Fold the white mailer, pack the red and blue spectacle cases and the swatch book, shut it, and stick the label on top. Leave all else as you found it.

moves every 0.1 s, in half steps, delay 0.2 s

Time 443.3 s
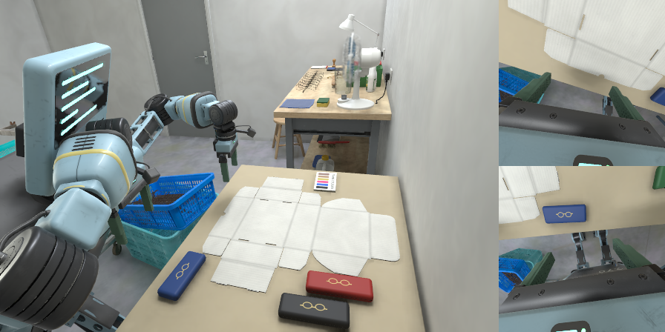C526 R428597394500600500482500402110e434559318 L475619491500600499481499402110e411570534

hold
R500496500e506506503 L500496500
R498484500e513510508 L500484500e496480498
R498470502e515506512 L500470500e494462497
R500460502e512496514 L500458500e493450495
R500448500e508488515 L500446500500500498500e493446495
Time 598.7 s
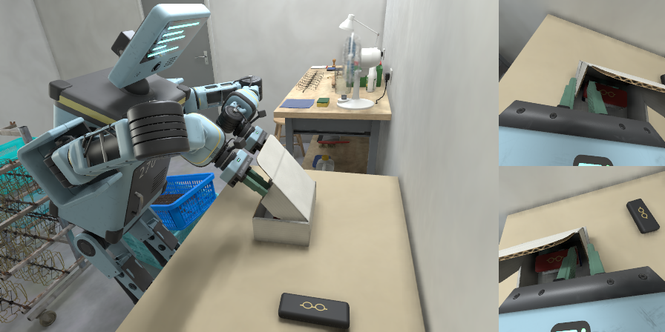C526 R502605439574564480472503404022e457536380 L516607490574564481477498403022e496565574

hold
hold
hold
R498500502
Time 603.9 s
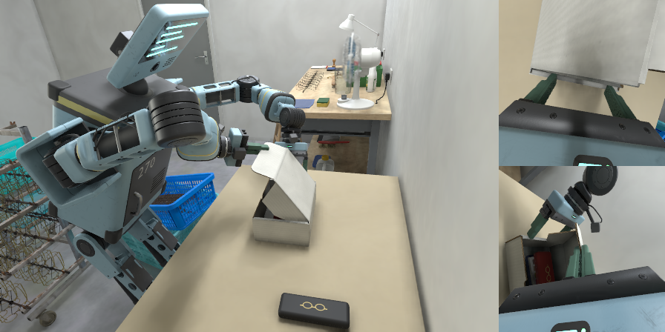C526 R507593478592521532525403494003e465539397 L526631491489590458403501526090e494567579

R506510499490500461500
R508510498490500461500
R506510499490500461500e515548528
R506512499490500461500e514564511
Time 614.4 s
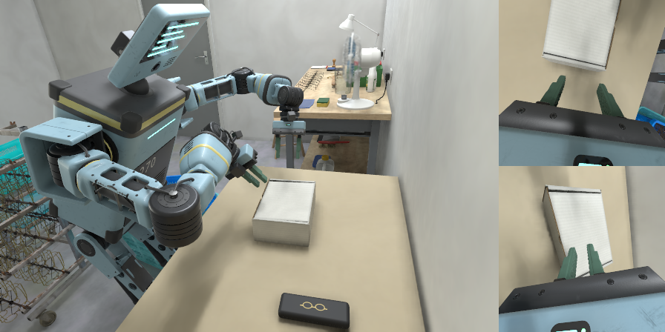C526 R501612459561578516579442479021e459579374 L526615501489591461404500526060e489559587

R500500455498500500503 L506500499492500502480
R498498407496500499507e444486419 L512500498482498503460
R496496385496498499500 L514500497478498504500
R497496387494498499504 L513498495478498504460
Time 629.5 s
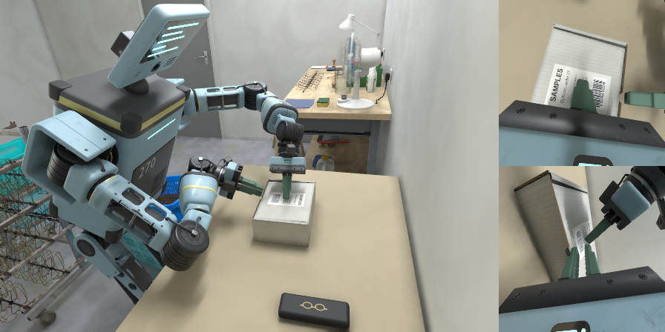C526 R501624466592536484535407494012e451618398 L520629458487578439403502524000e501570562

R477472443503498526516e495484452 L502480502502500500520
R477468435504498530500e492480447 L500480502
R484472436506502529526e489484453 L498496502500500500534
R490478437505504527500e488488460 L500516502
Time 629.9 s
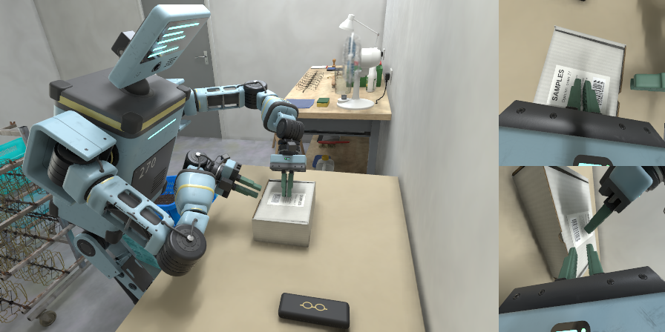C526 R498619456586550487549413493028e450616390 L520627458487579440403502524020e501568562

R494480438503504526521e492484459 L502530500
R496480438503502526500e497468452 L500522500
R498478435505504526518e497452443 L498508500
R500480427505504526500e493436430 L498494502
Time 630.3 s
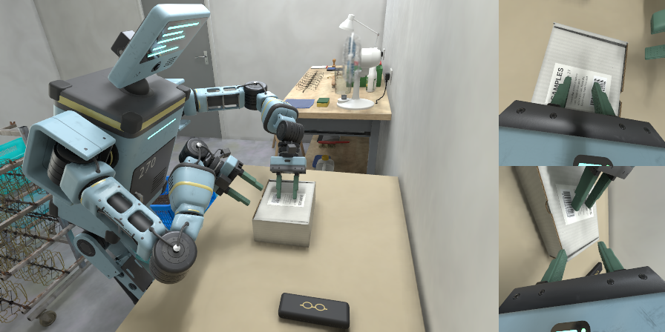C526 R496614442574566487565425489063e448611380 L520629458487578439403503524040e500570562

R503480420505506526512e486420417 L498480502502500502520
R505480411505506526500e473410414 L500480500
R509480409507508525511e461406416 L500494498500500500530
R511484406507508525500e453412426 L500516500
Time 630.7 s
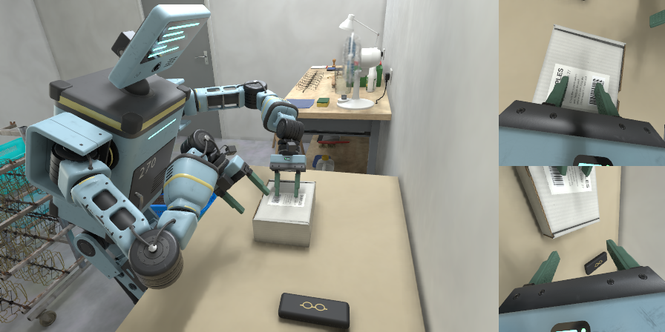C526 R496610425560579487577439484089e445595363 L520627458487579440403502524060e500568562

R512484412505506524500e455440446 L500528500
R506490446503504516500e472474473 L500522500
R501498482 L500512500
R502502498
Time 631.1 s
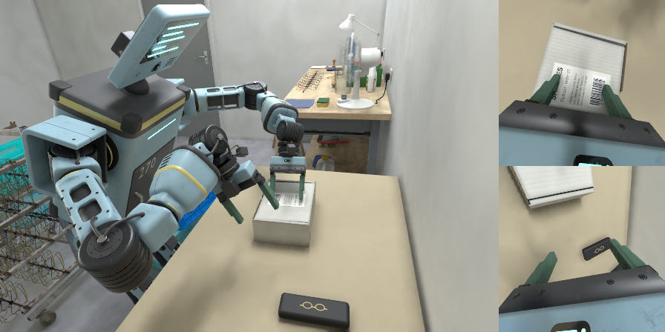C526 R498606408546588488585452478100e436582351 L520629458487579440403502524079e500570562

R502502500500500500500
hold
R502500500
L500506502
L501476514
L502446530502500500506
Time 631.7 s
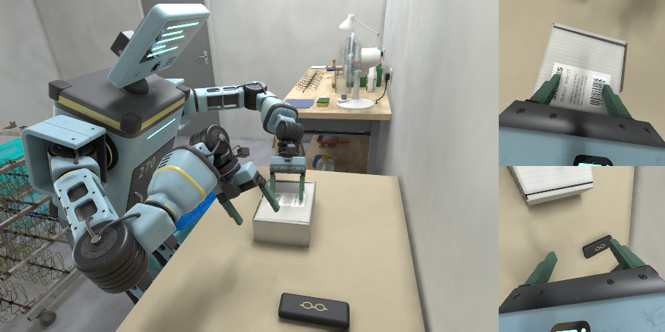C526 R498606408546588488585453478100e436582351 L520629458487578439403503524079e500570562

L500438555500500500500e484466552
R498500502 L496454576500500500506
L496466584
L496468586500500502505
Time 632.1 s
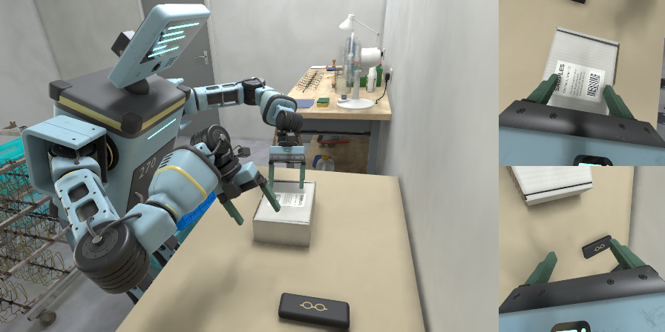C526 R498606408546588488585453478100e436582351 L521620467487579440403502524091e497565573

L496470586e462490566
L496470586500502500504e459490563
L496470586e455494564
L495474580e458498555
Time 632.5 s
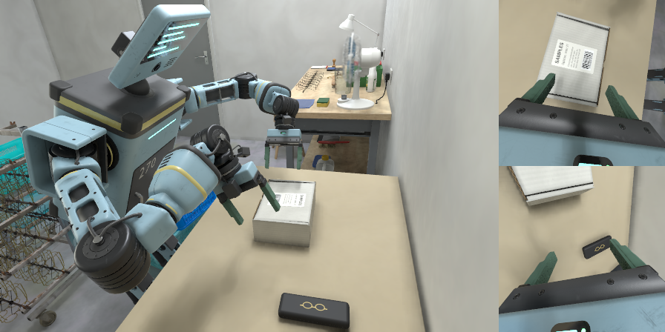C526 R498606408546588488585453478100e436582351 L520612486487579440403502523100e488563588

L497484549e473498532
hold
hold
hold
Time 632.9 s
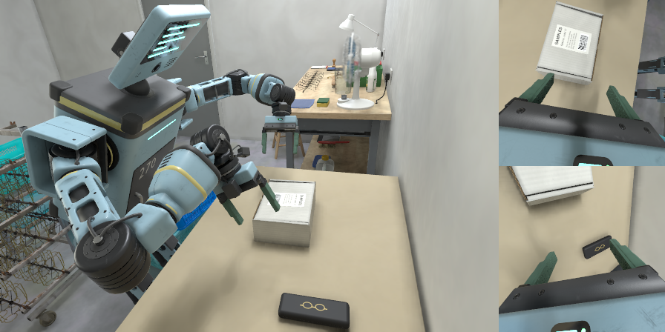C526 R498606408546588488585453478100e436582351 L519608500487579440403503524100e482562596

hold
hold
hold
L500500500
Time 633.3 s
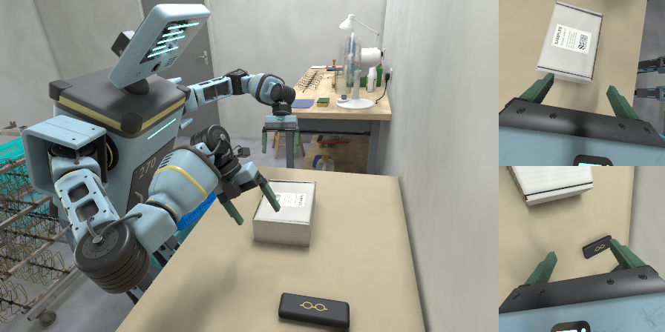C526 R498606408546588488585453478100e436582351 L519608499487579440403502524100e482562596

hold
hold
hold
hold
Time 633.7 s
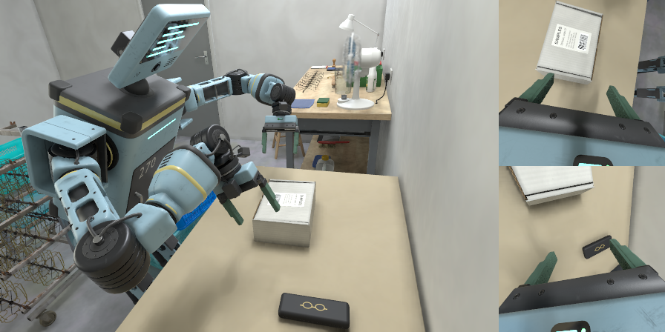C526 R498606408546588488585453478100e436582351 L519608499487579440403502524100e482562596

hold
hold
hold
hold
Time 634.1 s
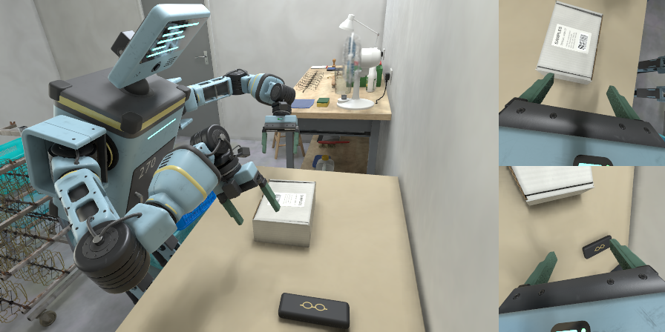C526 R498606408546588488585453478100e436582351 L519608499487579440403502524100e482562596

done
